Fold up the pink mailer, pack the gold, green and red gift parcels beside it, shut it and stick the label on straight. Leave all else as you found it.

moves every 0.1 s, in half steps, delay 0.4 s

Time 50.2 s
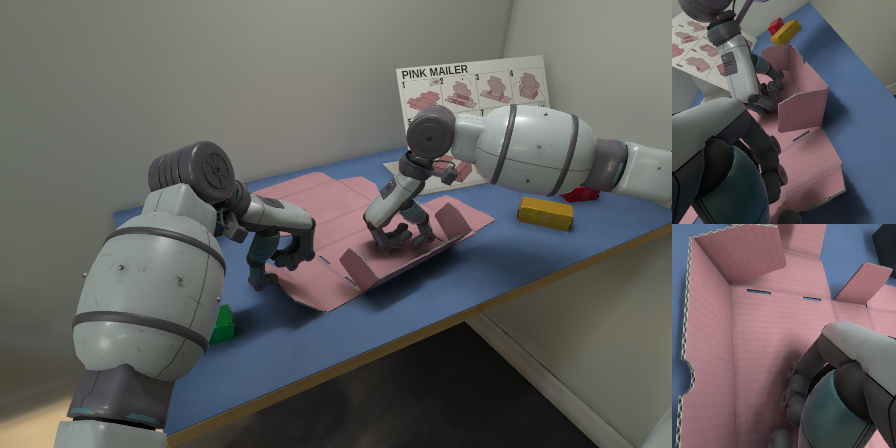C533 R529643434532595504405532496000t524525633i529540603m506543600e641588398 L478628399504600504423505436000t525477634i529460604m508458603e447618282

R507536502m502504503 L485518495
R507530502m501505500 L467530481502500496500
Rm499505500 L457546474506500492500
Rm497505500 L459554475509500489500
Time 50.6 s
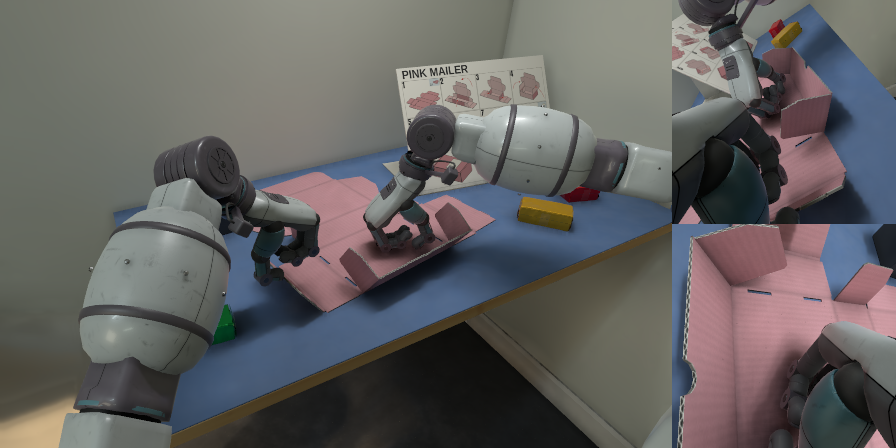C533 R529643434532595504405532496000t524525633i529540603m508541606e641588398 L479628399504600504423505436000t524476633i529460604m508458603e447618282

Rm497505500 L482550492506500492500
Rm497505501 L508538512503500494500
Rm498504504 L516510518509500489500
Rm499502507 L511486512517500480500
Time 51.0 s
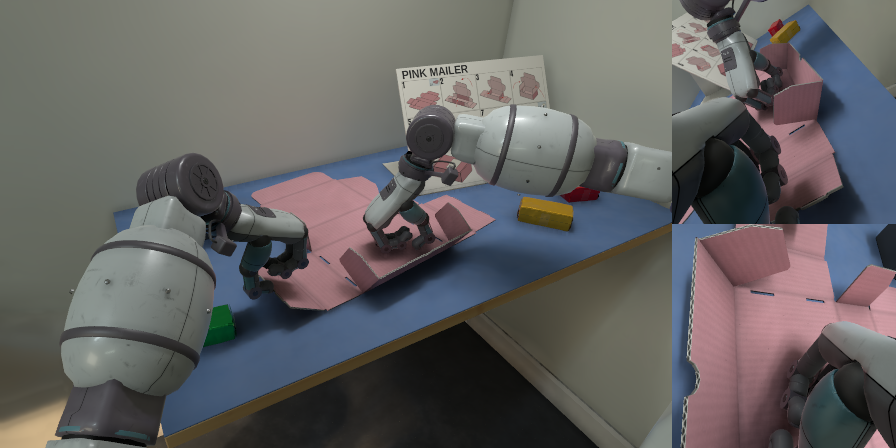C533 R529643433533594504406533495000t524525633i529540603m510542603e641588398 L473633395507600506423509437000t524475633i529460604m508458603e446620275

L516470518520500477500
Rm502501507 L531468528515500478500
Rm503501507 L546462539
L550458544499500501500
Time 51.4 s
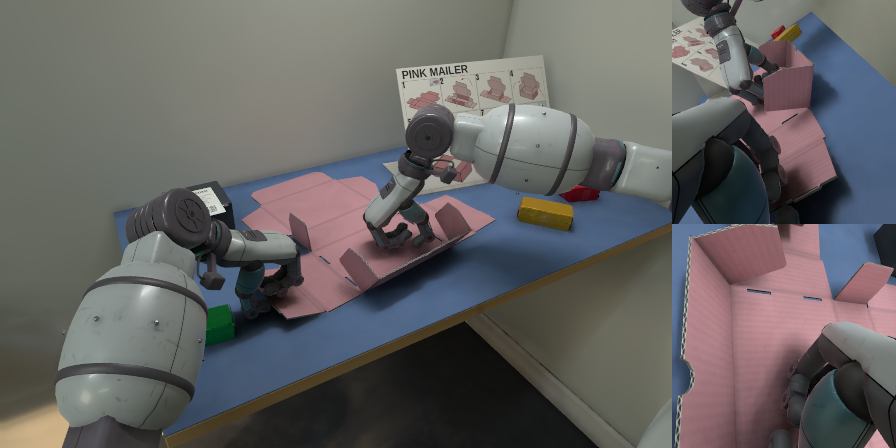C533 R529643434533594503406533496000t524525633i529540603m506544600e641588398 L474640395514598511424518437000t524475633i529460604m508458603e448624271

Rm502504503 L554456545492500512500
Rm500505500 L556458547486500518500i500501500
Rm498506500 L563464551482500519500
Rm497507501 L568474554482500519500i501506498
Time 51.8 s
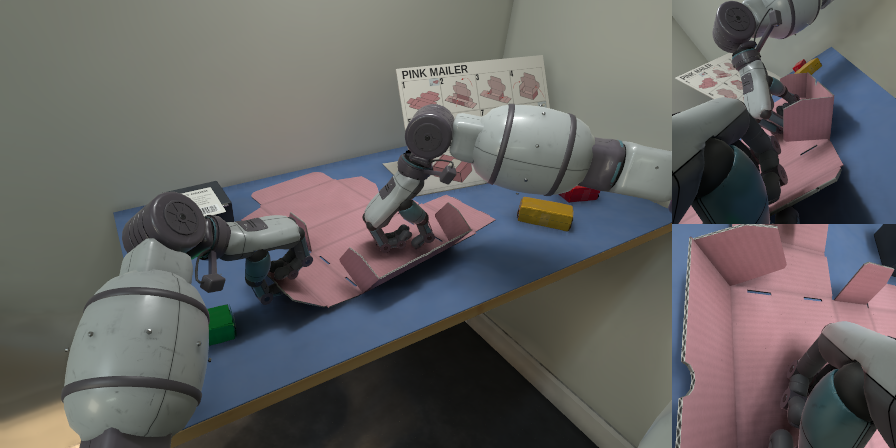C533 R529643434533594503406533496000t524525633i529540603m508541605e640588398 L480632400527594522428535440000t524475633i529460604m508458603e452629273

Rm497507502 L563488551485500516500
Rm497506504 L552502542488502514500i500507498m499500499
Rm498504507 L514516512492502510500i499507498m499500500
Rm498502508 L466510480495500507500
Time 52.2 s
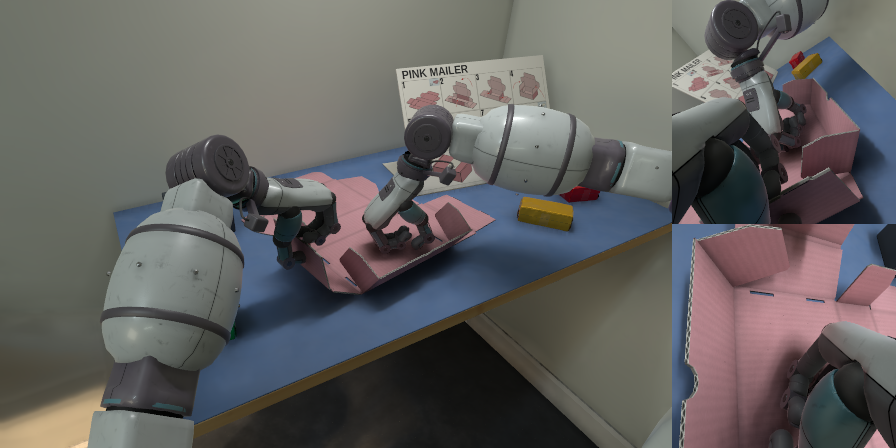C533 R529643433534594504406534496000t524525633i529540603m510542602e640588398 L490621408515598513425520437003t525481635i529457605m508458603e452621289

Rm500501507 L448484466497498503500
Rm502500506 L457452474499500501500i500493502m501500500
Rm503500504 L470430482499500501500i499493502
Rm503501501 L474436483i500493502
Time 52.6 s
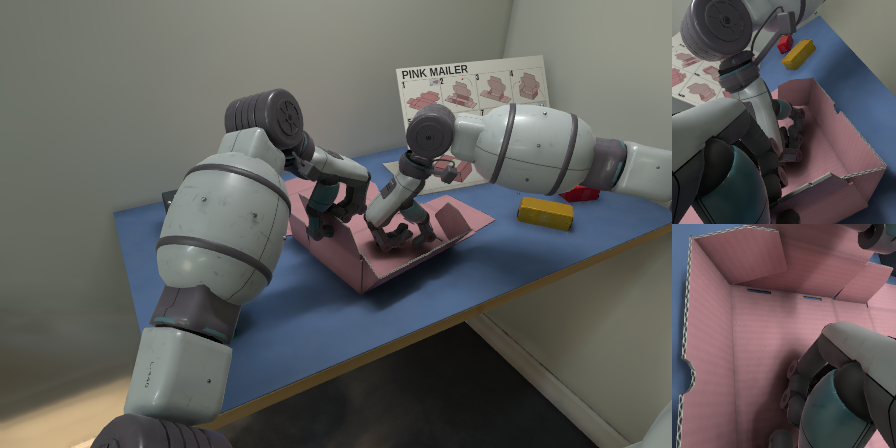C533 R529643434533594503406533496000t524525633i529540603m506544602e641588398 L498618414502600502423503437000t524477634i529465602m507458602e452614301

Rm502503498 L482460492497500500500i500499500
L492490500i501501500
Rm498505499
Rm497506501 Li500501500
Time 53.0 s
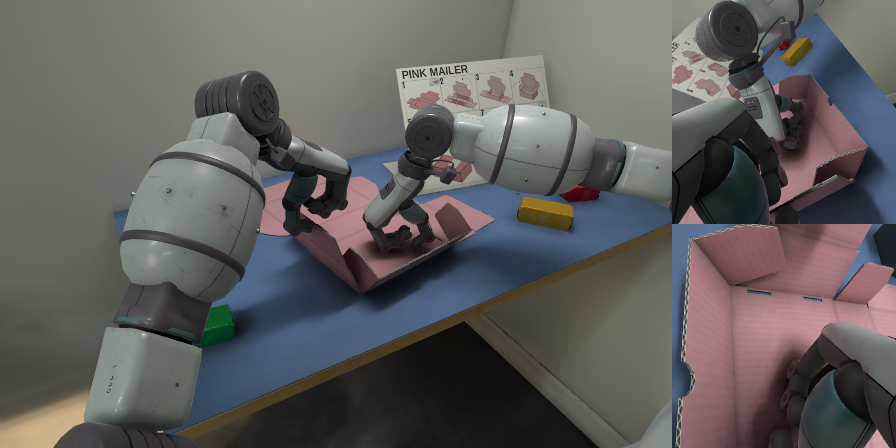C533 R529643434533594503406533496000t524525633i529540603m508541606e640588398 L490609408500600501423501436000t524475633i529460603m508458603e448610299

Rm497506503
Rm497505507
Rm498504510 L493508520499500501500t500489500i501476525m500490493
L481520550497500503500t500492500i499463530
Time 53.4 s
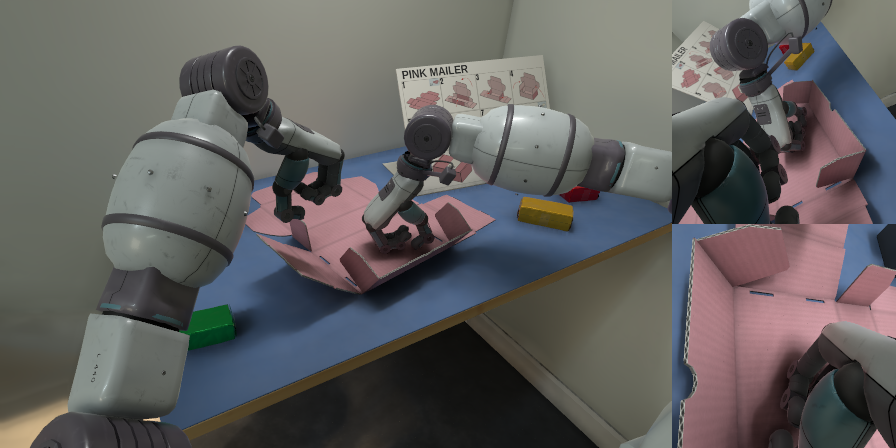C533 R529643433534594504406534495000t524525633i529540603m510541600e640588398 L488603406500600500423501436000t524475633i529459604m508458603e447607300

Rm501503509 L472530577496500504500t500498500i497459524m500492495
Rm502502507 L469534585495500507500i496475509m500496498
Rm502502504 L469532585495500507500i497487503m500497497
Rm503502499 L469532585495500507500i498495501m500498498
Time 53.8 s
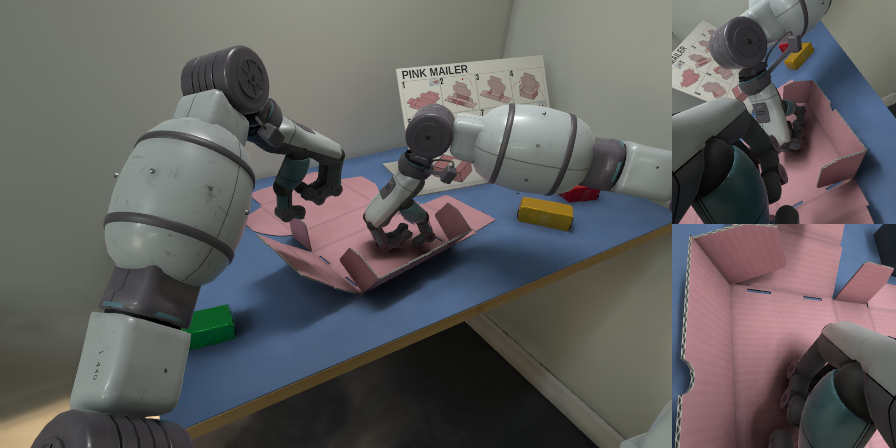C533 R529643434533594503406533496000t524525633i529540603m506543602e641588398 L487603407500600500423500436000t524473633i530456611m508456600e447607301

Rm502503497 L469532585498500507500
Rm501503498 L469532585498500507500
Rm498504499 L474526570498500507500
Rm497505501 L487516539
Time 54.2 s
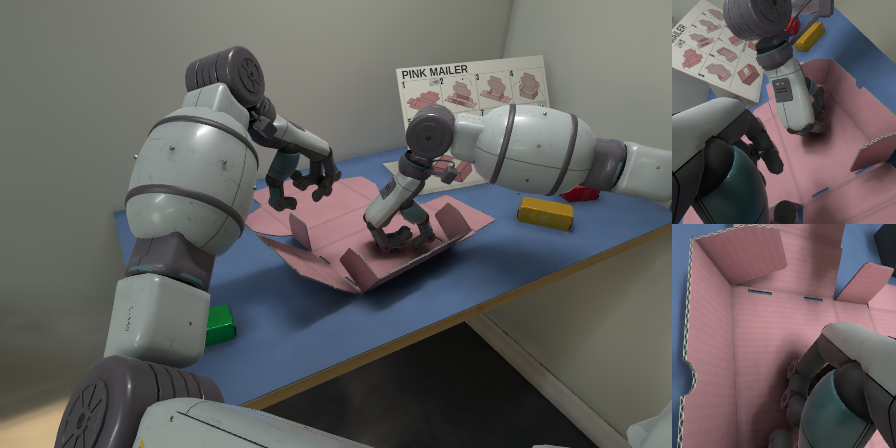C533 R529643434533594503406533496000t524525633i529540603m508541606e641588398 L480610425496600495423494437020t524471633i526414635m508446593e454601317

Rm497505504
Rm497505508
Rm498504510
Rm499504510 L500518506
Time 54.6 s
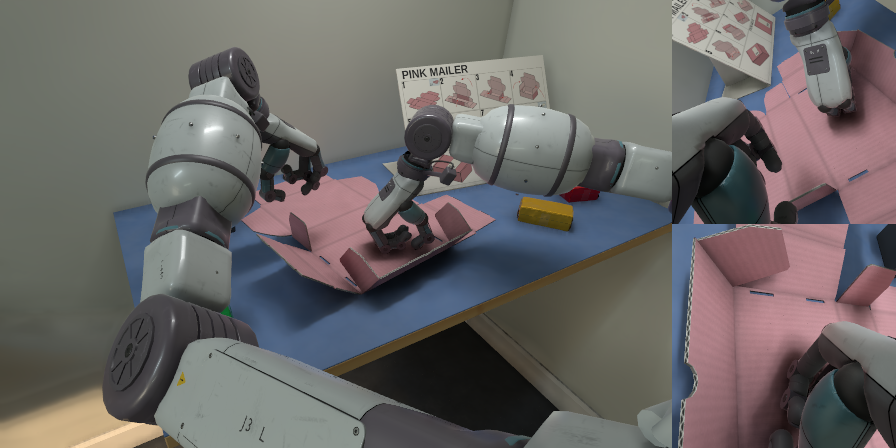C533 R529643433533594504406534495000t524525633i529540603m510542600e640588398 L475615439493600493423490437021t524471633i525413635m508446593e459596326

Rm501504509 L498542507
Rm502503507 L497558506
Rm502503503 L497556506
Rm502503499 L498548504
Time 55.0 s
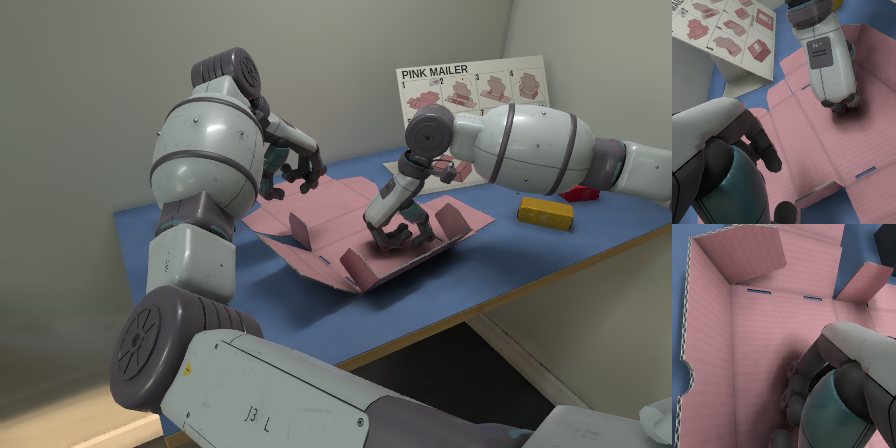C533 R529643434533594503406533496000t524525633i529540603m506543602e640588398 L475615440492599494423490437021t524471633i525413635m508446593e460596327

Rm502503497 L500544506
Rm501503498 L498538504
Rm499504499
Rm497504501
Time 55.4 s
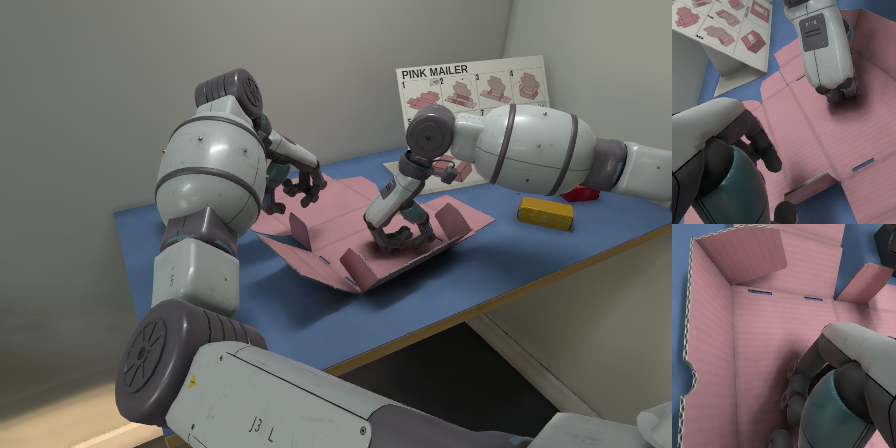C533 R529643434533594503406533496000t524525633i529540603m508542606e641588398 L475624440492599494423490437021t524471633i525413635m508446593e461600325

Rm497504505
Rm497503510
Rm498504510 Lt500497500i500503500
Rm499504510 Lt500495500i501505500
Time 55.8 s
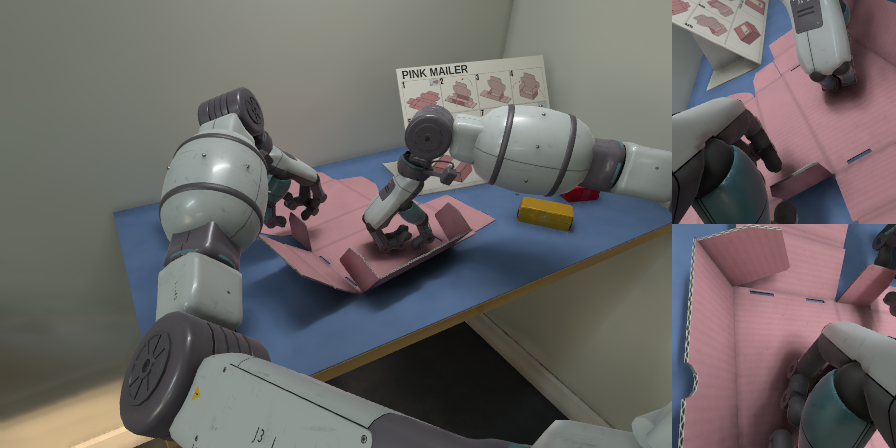C533 R529643434533594504406533495000t524525633i529540603m509543599e640588398 L474631440492599494423490437021t524471633i525413635m508446593e461602324

Rm501505508 Li501505500
Rm502504506 Li501505500
Rm502505501 Lt500498500i500505500
Rm502505499 Li500505500
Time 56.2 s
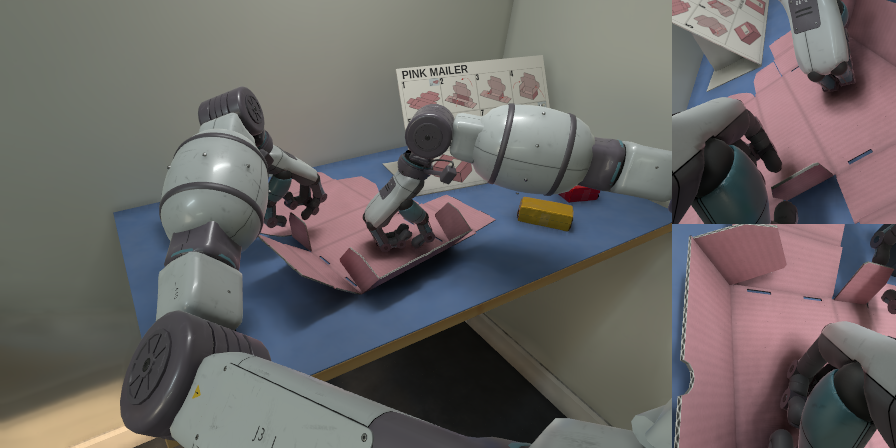C533 R529643434533594503406533496000t524525633i529540603m506542604e640588398 L475630441492599494423490437021t524470633i525413635m508446593e461602324

Rm502504498 L498506504499500499500t500498500i501505500
Rm501504498 Lt500497500i501505500
Rm499503500 Lt500496500i501505500
Rm497502504 Lt500496500i500505500
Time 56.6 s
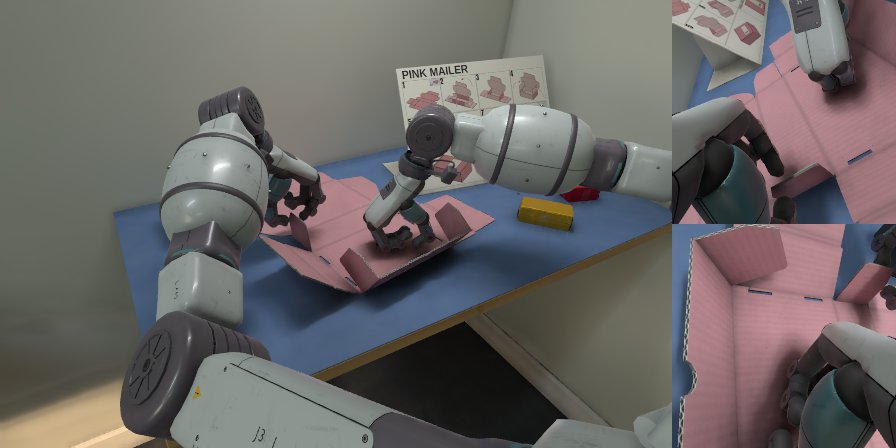C533 R529643434533594503406533496000t524525633i529540603m508542606e641588398 L475630440492599494423490437012t524466634i526420635m508446593e461602324

Rm497501508 Lt500496500i500505500
Rm497502508 Lt499496500i500505500
Rm498503509 Lt500496500i501505500
Rm499504508 Lt500495500i501504500
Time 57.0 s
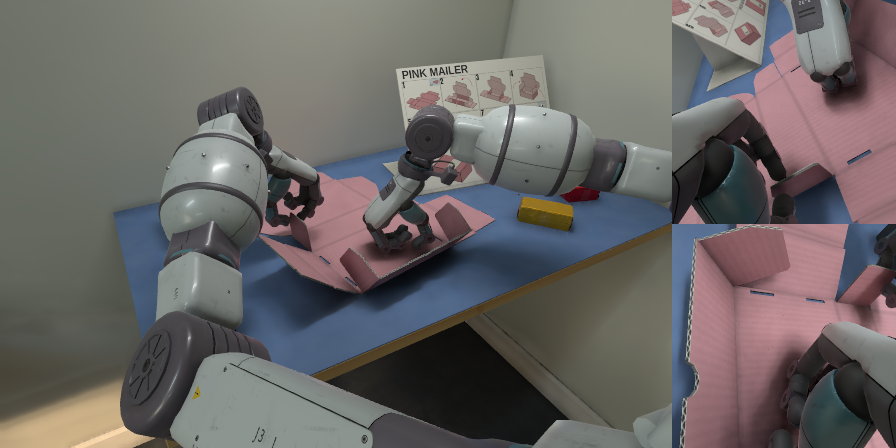C533 R529643433533594504406533495000t524525633i529540603m510543598e641588398 L475630440492599493423490437006t524462634i527426636m508446593e461602324

Rm500504506 Lt500495500
Rm501505502 Lt500498498i500502498
Rm502505500 Lt501492495i501509494m500500497
Rm502505500 Lt502486491i503515490m500501496
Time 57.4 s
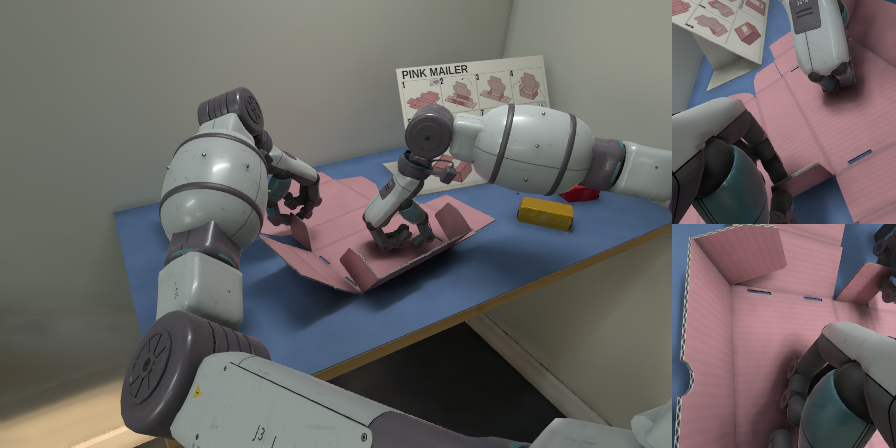C533 R529643434533594503406533496000t524525633i529540603m506541605e640588398 L475631440492599493423490437000t524457634i528433636m508446593e461602324

Rm502505500 Lt503483491i504517489
Rm501505501 Li504518489m500500496
Rm500504503 Lm500500496
Rm498502506 Lm500500496
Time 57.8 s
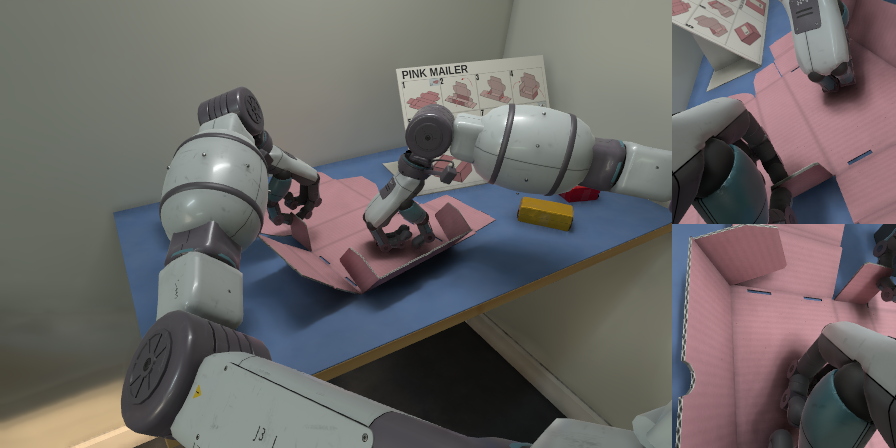C533 R529643434533594503406533496000t524525633i529540603m508542603e641588398 L475631440492599493423490437000t524455633i528433636m508445592e462602324

Rm497502508 Lm500500496
Rm497502508 L500498497501500501500
Rm497502507 L513484485506500503500m500500496
Rm499502505 L524478470510498505500
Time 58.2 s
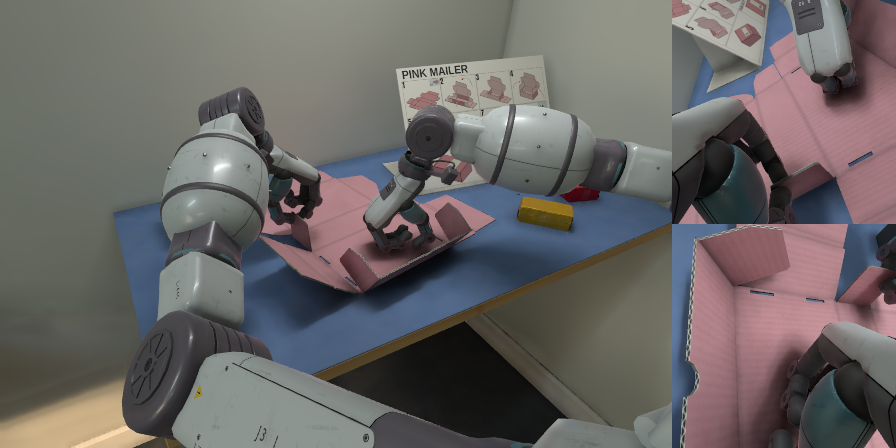C533 R529643433533594504406533495000t524525633i529540603m510543600e641588398 L475630441493600494423490437000t524454633i528434636m508446586e462603324

Rm500503503 L532484460513498505500m500499497
Rm503504499 L535490458514500504500
Rm503505500 L537502458514502504500
Rm503506501 L537516458511502503500m500499499
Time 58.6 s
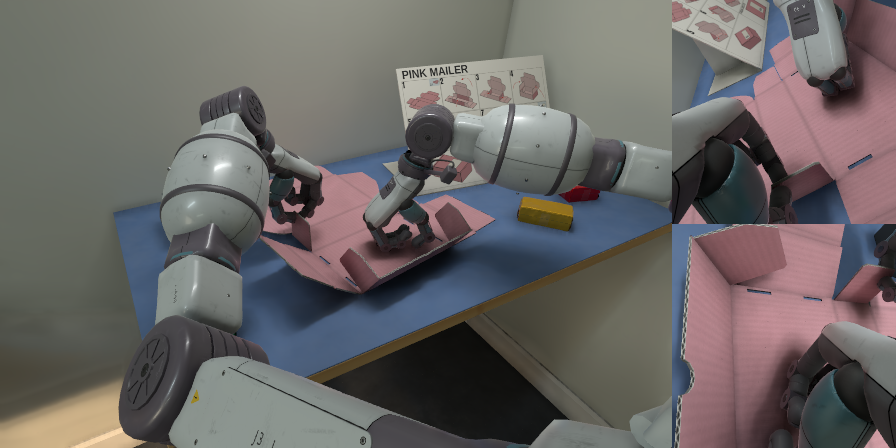C533 R529643434533594503406533496000t524525633i529540603m506541605e641588398 L477629440492600496423491437000t525454633i528434636m508446583e461604323

Rm502507502 L539530459511502503500
Rm501506504 L537540464513502502500
Rm500505507 L533550468513502502500
Rm498504510 L524550476510502502500
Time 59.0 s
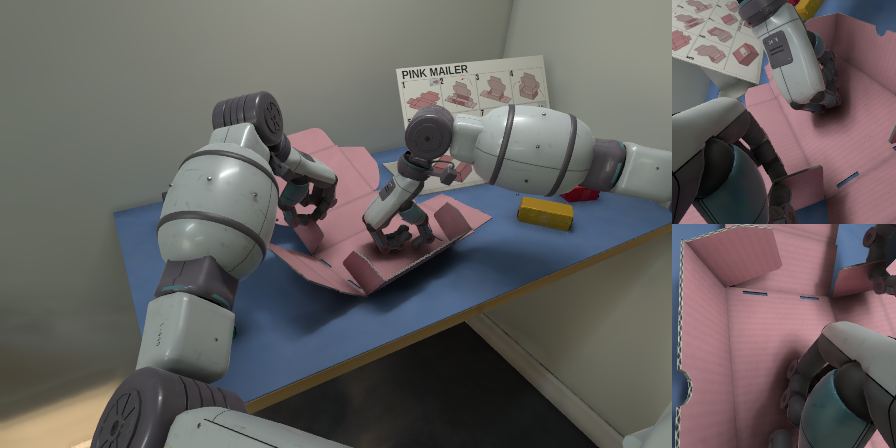C533 R529643433533594504406533495000t524525633i529540603m508541601e640588398 L483625431488599508423496436000t525453633i528435636m508445580e456610311

Rm497503509
Rm497503508 L501520501
Rm498502506
Rm499502502
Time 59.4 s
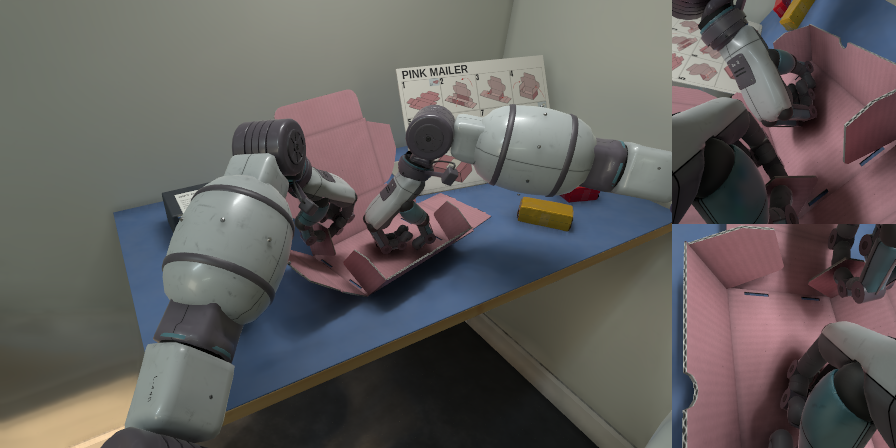C533 R529643433533594504406533495000t524525633i529540603m510543601e641588398 L492631423485597519423501436000t525454633i528436634m508444579e455619298

Rm500502498
R504528496496504490500m501501496 L494516508500506500500
R503520492496514490500m503502496 L489518518500516500500
R503516489496522490500m503502496 L483520526500524500500
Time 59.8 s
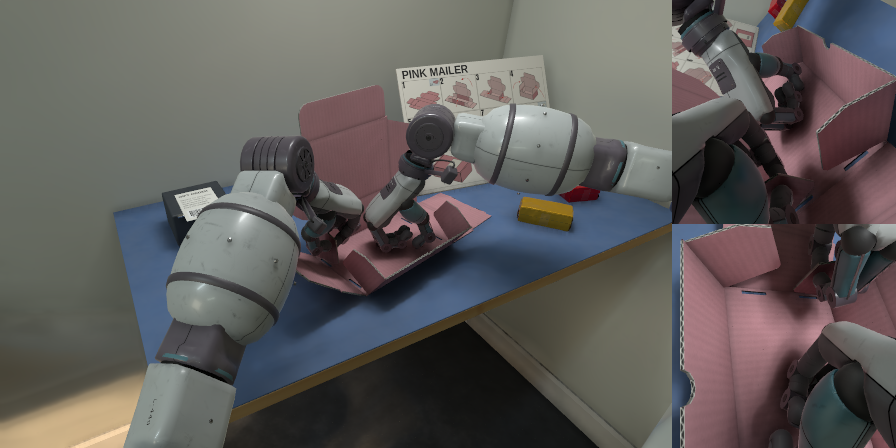C533 R529643434533594504406533496000t524525633i529540603m507542607e641588398 L493632422485597520423501437000t525455633i528436634m508444579e454620297

R501516489495524491500m502501498 L482522530497526500500
R498516489496526493500m500500502 L484518528497528500500i503514491
R499516487497526494500m498499505 L486518529499528499500
R501516489497522494500m497500506 L487520525499522499500
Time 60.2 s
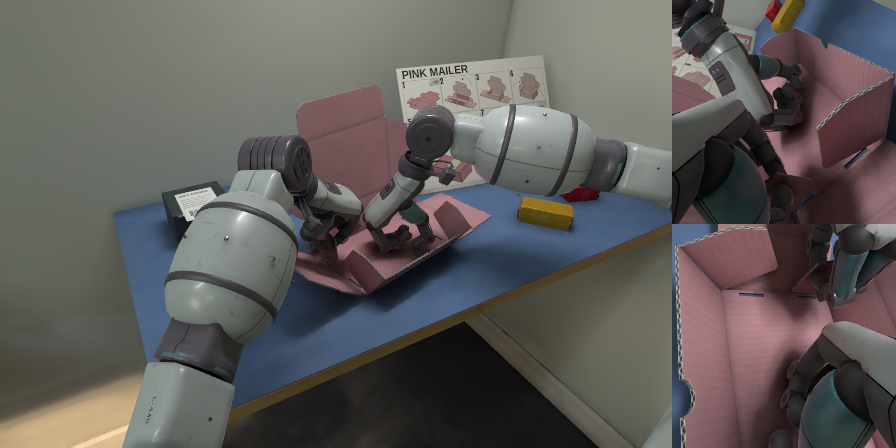C533 R529643433534594501406534501000t524525633i529540603m508543602e641588398 L493632422486597522420502441000t526455632i528436634m508444579e454619298

R500516494m497501507 L492520518500512500500
R500518497496502496500m497502506
hold
R500518500m499503501
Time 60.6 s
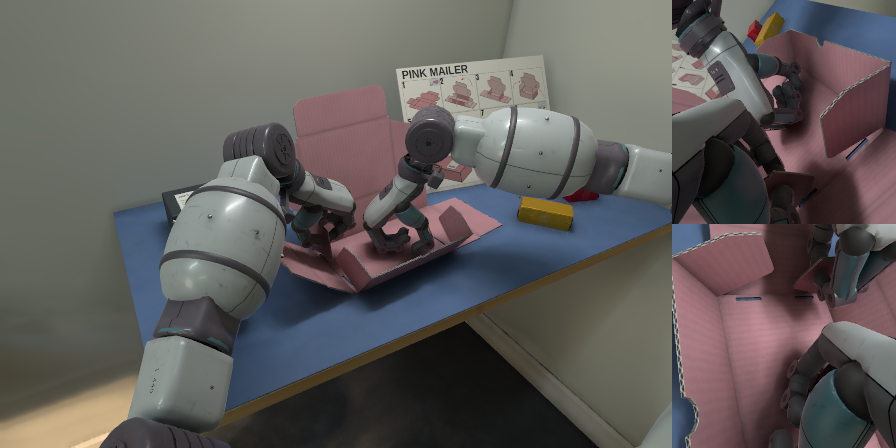C533 R528643430535594494408535518000t524525633i529540603m510542601e641589397 L490632427490597523410501457000t526455633i528436634m508444578e456616304

R500520500m500504498e493496501 L497524506499494499500
R500528500m502504498 L500530497500482500500
R500530500m503504498 L503536489501478501500
R501530499 L506544483503486503500
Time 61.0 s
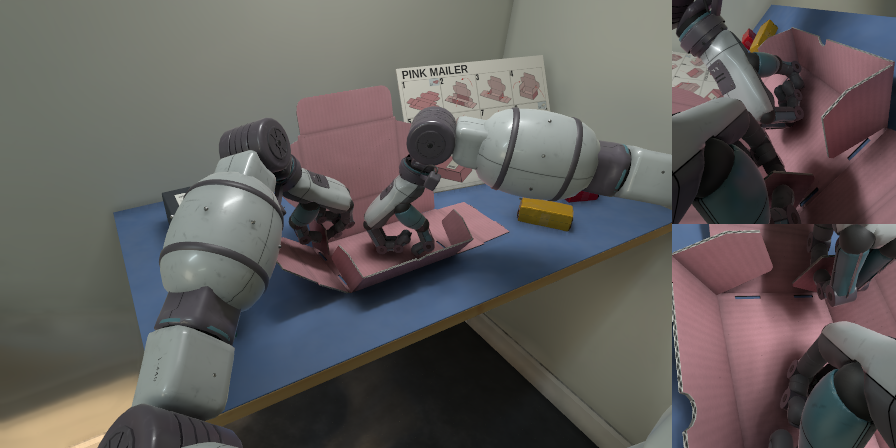C533 R529643429534594492409535523000t524525633i529540603m506541606e642589397 L490632429491597524408501462000t527455633i528436633m508444578e456615306

Rm502504504 L505542487
Rm500503509 L502536496499500499500
Rm498504510
Rm497504510
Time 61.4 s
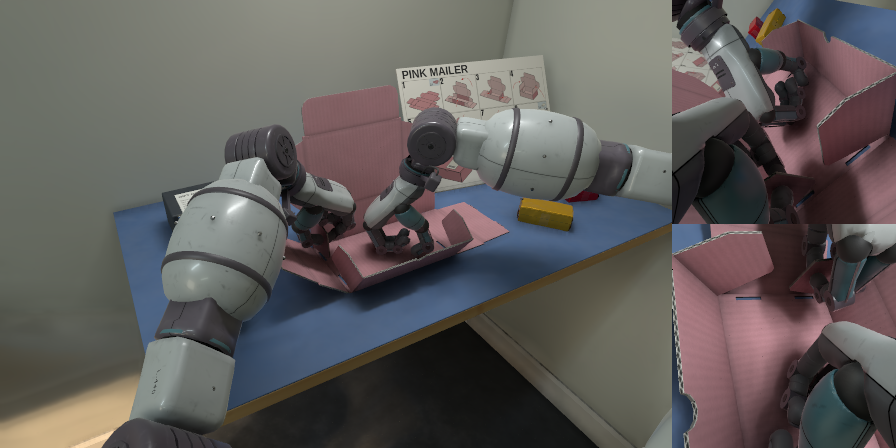C533 R528643429533594493409534523000t524525633i529540603m508542600e642589397 L490633427488596524412501452000t525455633i528437634m509443577e455617302

Rm497505510
R501510501m498505508 L494526505
R501466499m498506504
R506430497495496494500m500504498 L493524504
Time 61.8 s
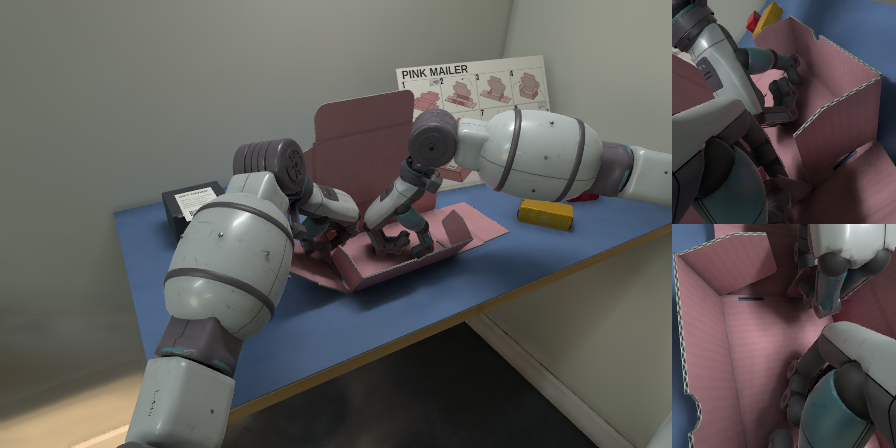C533 R528643428533594493409534523000t524525633i529540603m509542602e643589397 L492635425485595527413500451000t522456633i528437634m509443576e455619299

R514412501497492500500m501499493e512454513
R532428503497484506500m502496494
R553452511497476511500
R566474516496470517500m501497499
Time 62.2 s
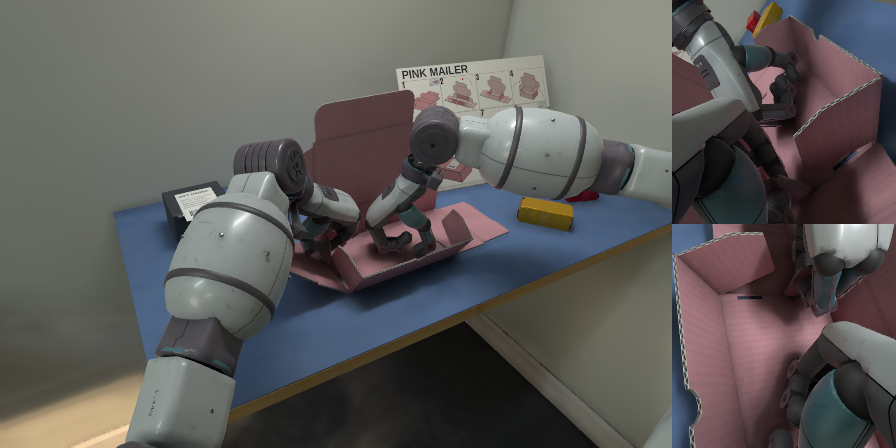C533 R529640428534594492409535523000t524525633i529540603m506546610e643588398 L492635425485595527413500451000t522456633i528437634m509443576e455619299

R570480518496468520500
R567480520496468520500
R565482524496468517500
R559494541498472515500e546502491
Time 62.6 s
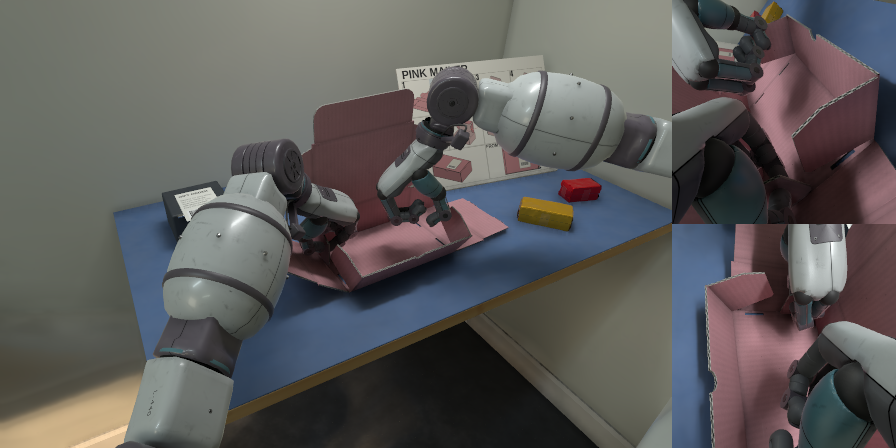C533 R535625429531595495406531512000t524525633i529540603m508543603e650581399 L491636425486595526413501451000t523456633i528437634m509443576e455619299

R549510572499476511500 Le499500499
R541526595502480509500
R535530601502482509500
R536532599504484507500
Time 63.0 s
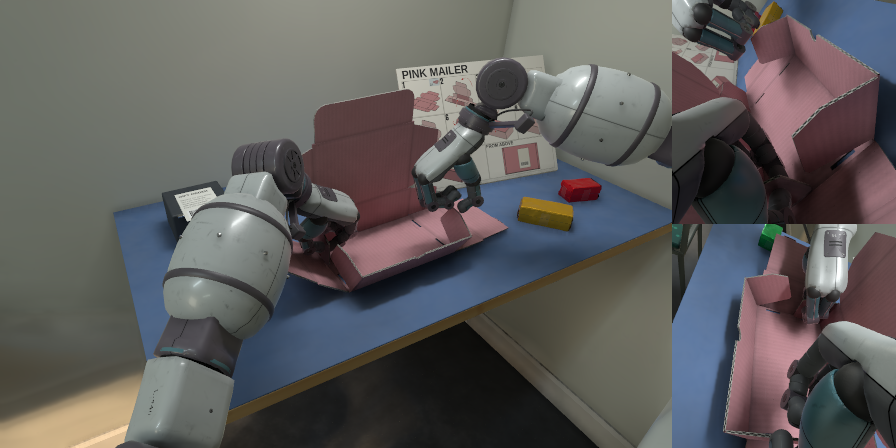C533 R551619434516599500402516485000t524525633i529540603m508542603e668584396 L491636425486595526413500451000t523456633i528437634m509443576e455619299

R538530601505484509500
R526532598505484509500
R505538592505488506500
R480542583503490503500
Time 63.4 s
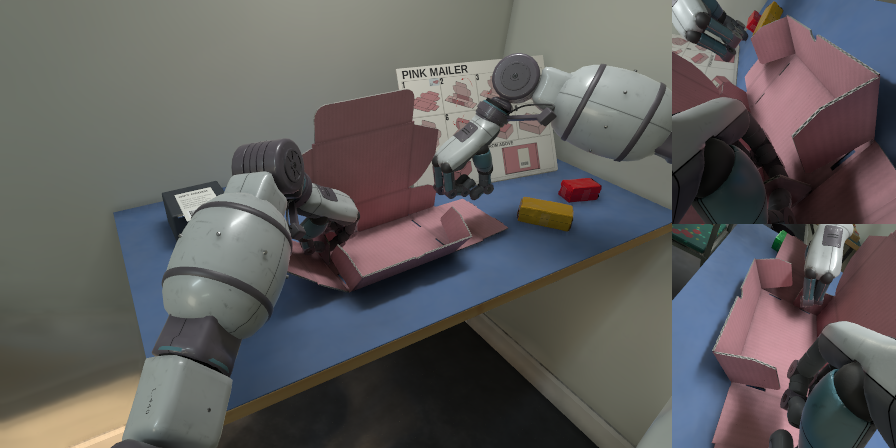C533 R560624453508600503405509471000t524525633i529540603m508542603e665585396 L491636425486595526413500451000t523456633i528437634m509443576e454618298

R464544576504492502500
R461538565
R475526538504498499500
hold
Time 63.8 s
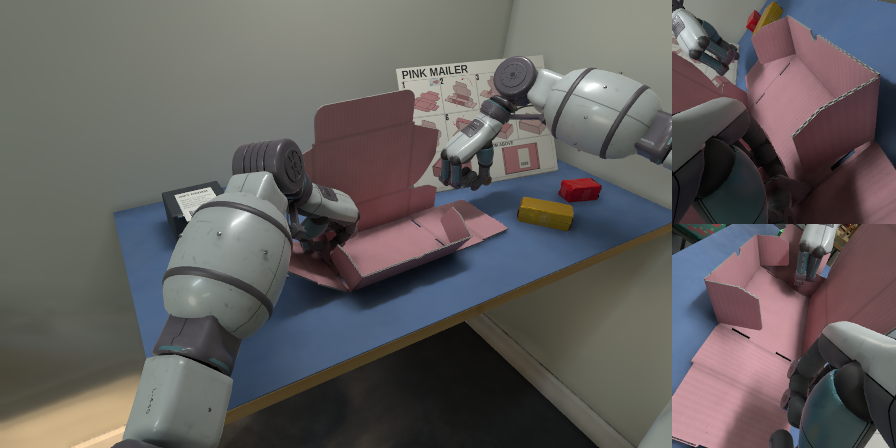C533 R564629471501600506407504462000t524525633i529540603m508542603e657584398 L491636425485595526413500451000t523456633i528437634m509443576e454618299

hold
hold
R469504493e491496502 L497524503
R450506483500498500500 L497526503
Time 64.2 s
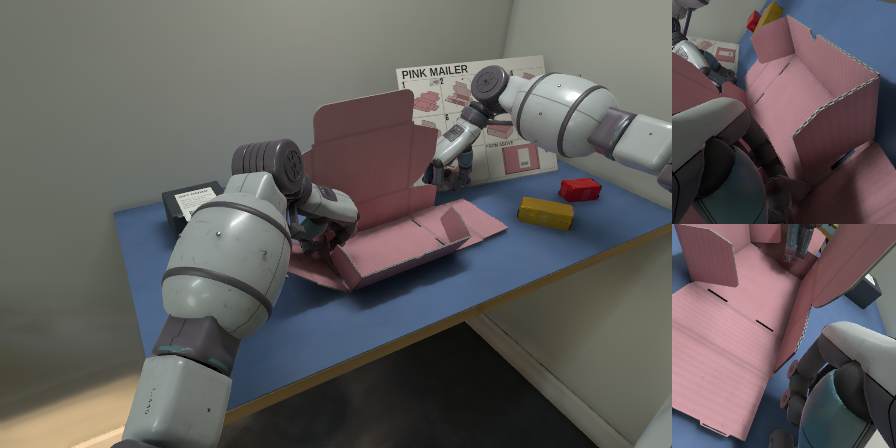C533 R558636483499600506409502458000t524525633i529540603m508542603e635580400 L491636425486595526413500451000t523456633i528437634m509443576e454618299

R477504472501496501500 L496526501
R526504463504496502500
R543504453507496505500
R527504440508494506500
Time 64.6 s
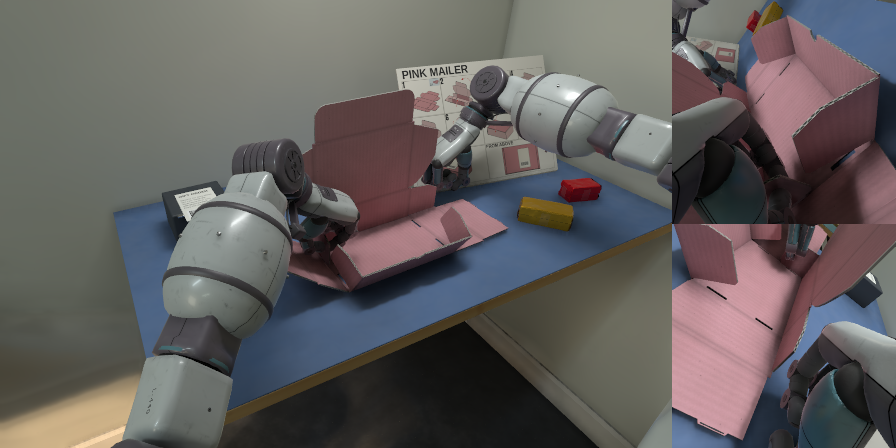C533 R556637483500600508409503458000t524525633i529540603m508542603e635580400 L491636425486595526413500451000t523456633i528438634m509443576e454618299

R499504433508492506500i501500500e579530483
R478504437510492505500
R462504443510492505500
R451506452511492506500
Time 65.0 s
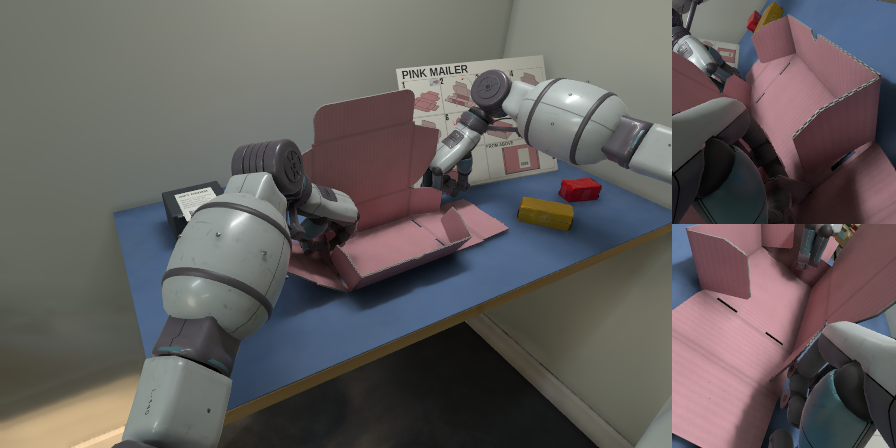C533 R557636475498599511410504456000t524525633i529540603m508542603e648586398 L491636425486595526413500451000t523456633i528438634m509443575e454618299

R442504460511494506500i499500500
R437504466510496505500m499501500
R432504481m499502500e469502504
R438498494501500501500e460492509
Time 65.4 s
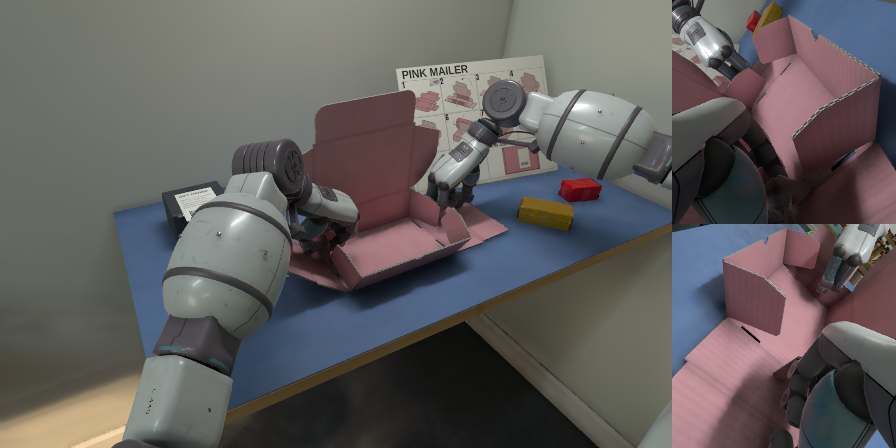C533 R554636461494598519413504451000t524525633i530540603m508542603e661591395 L491636425486595526413500451000t523456633i528438634m509443575e454618299

R482474501m500502501
R528446504m501501502
R548420511m501500502 L497518503
R542416516m501498501 L497512503
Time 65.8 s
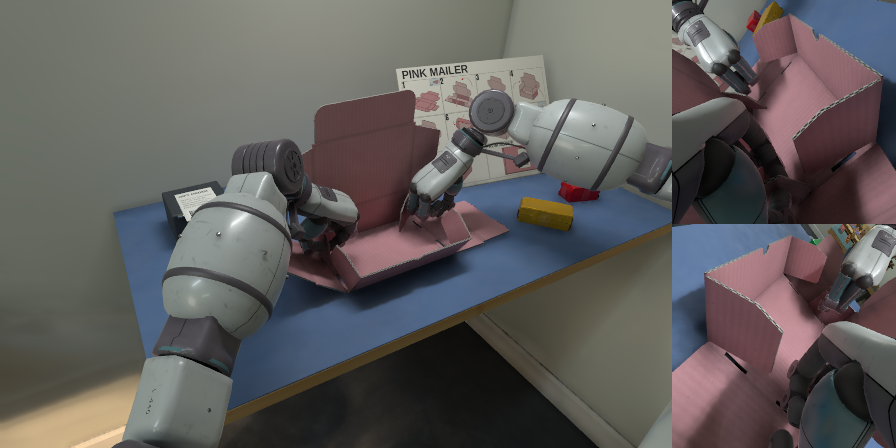C533 R541636454490596526414505449000t524525633i529540603m507542602e658594394 L491636425486595526413500451000t523456633i528438634m509443575e454619299

R521444514m500498499 L496512501
hold
R499502501
hold
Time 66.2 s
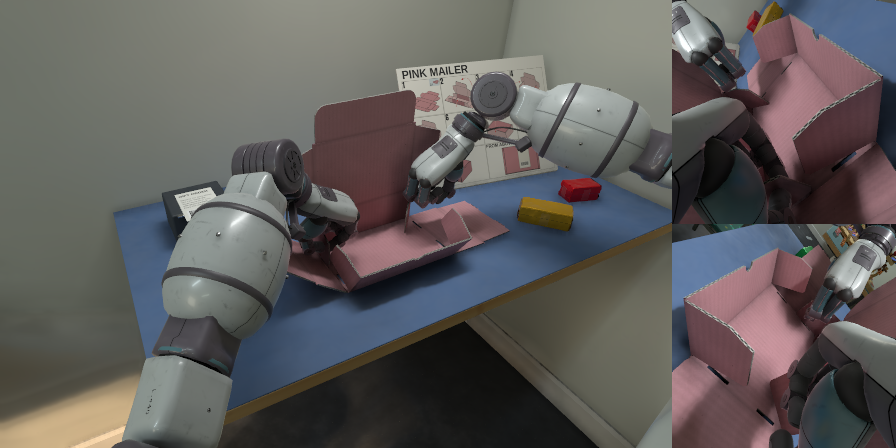C533 R544623455489596526414504449000t524525633i529540603m508543604e661587396 L492636425486596526413500451000t523456633i528438634m509443576e454618299

hold
R500502503
hold
R508504485494502497500
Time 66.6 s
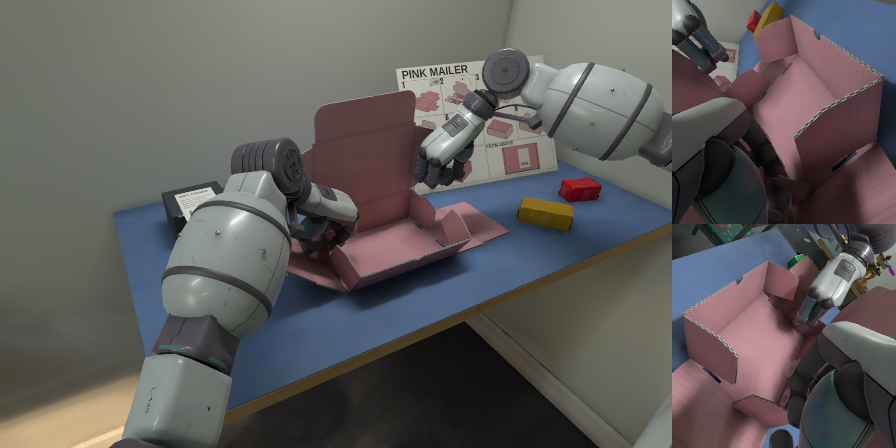C533 R546618455489596526414504449000t524525633i529540603m508542603e661586396 L491635425486596526413500451000t523456633i528438634m509443576e454618299

R522508453485508489500e524494497
R535512431478512482500e536494495
R539514424477512480500e534498493
R533522438478510485500e527506491
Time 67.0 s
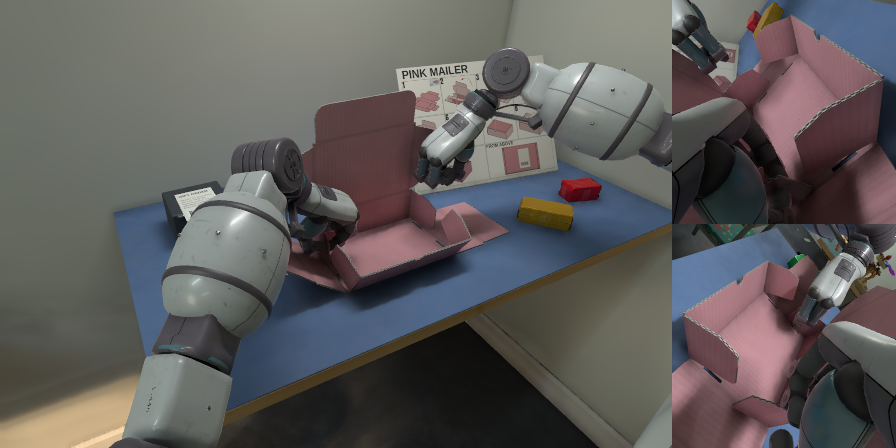C533 R547618454490596525414504450000t524525633i529540603m508542603e662586396 L491635425486596526413500451000t523456633i528438634m509443576e454618299

R522532461485506489500
R509538486
R497534508496500498500
R490526522m500501500
